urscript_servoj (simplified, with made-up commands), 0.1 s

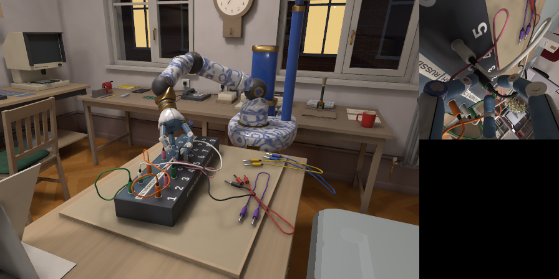R joints 63 65 71 80 -26 41 -51, 692 -114 128, 55 49 -68, 51 45 73, 32, tips 0 -26 147, 20 12 147, -20 12 147. Torso joints 507. Base. Camera 1405 236 478, -88 -31 -36, -33 94 1
servoj([1.0924, 1.1321, 1.2458, 1.3895, -0.4466, 0.7233, -0.8943])
rq_move(197)
set_thumb([0.000, -0.026, 0.147])
set_index([0.020, 0.012, 0.147])
set_middle([-0.020, 0.012, 0.147])
set_torso([0.507])
set_base([0.000, 0.000, 0.0000])

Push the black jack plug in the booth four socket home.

servoj([1.0932, 1.1325, 1.2461, 1.3907, -0.4466, 0.7221, -0.8945])
rq_move(219)
set_thumb([0.000, -0.027, 0.146])
set_index([0.011, 0.006, 0.147])
set_middle([-0.010, 0.006, 0.147])
